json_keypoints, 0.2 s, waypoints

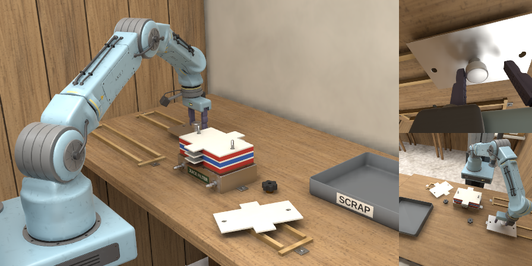R 638 343 53, 1 0 -100, 1 -100 0, 56. Base. Camera -273 -1059 634, 52 78 -35, 82 -57 -5
{"arm": {"points": [637.2, 343.0, 173.5, 637.9, 381.3, 53.5, 638.5, 305.1, 53.4]}, "base": [0.0, 0.0, 0.000]}

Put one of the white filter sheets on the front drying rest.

{"arm": {"points": [637.9, 345.9, 202.5, 637.6, 383.5, 82.4, 638.8, 307.4, 82.6]}, "base": [0.0, -0.3, 0.000]}
